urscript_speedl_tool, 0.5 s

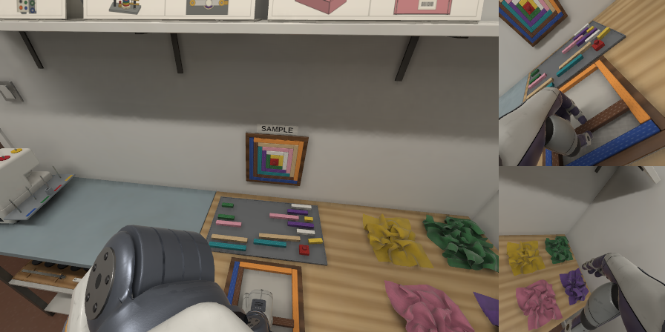R 448 216 224, 0 100 0, 86 0 52, 96, tips 15 -12 123, 21 106 124, 4 106 125, -13 107 122, -28 104 102. L 42 688 237, 4 100 4, -13 4 -99, 5, tips 15 -32 124, 16 -60 125, 6 -45 63, -10 -42 56, -22 -42 51. Base. Camera 738, 0 58 81, 100 0 0

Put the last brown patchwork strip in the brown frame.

speedl(in_tool([0.000, 0.000, 0.000, 0.00, 0.00, 0.00]), a=5) # right
rq_move(0) # right
set_thumb([0.000, 0.000, 0.000]) # right
set_index([0.000, 0.000, 0.000]) # right
set_middle([0.000, 0.000, 0.000]) # right
set_ring([0.000, 0.000, 0.000]) # right
set_little([0.000, 0.000, 0.000]) # right
speedl(in_tool([-0.003, -0.001, 0.016, 0.00, 0.00, 0.00]), a=5) # left
rq_move(255) # left
set_thumb([0.000, 0.000, 0.000]) # left
set_index([0.000, 0.000, 0.000]) # left
set_middle([0.000, 0.000, 0.000]) # left
set_ring([0.000, 0.000, 0.000]) # left
set_little([0.000, 0.000, 0.000]) # left
set_base([0.000, 0.000, 0.000])
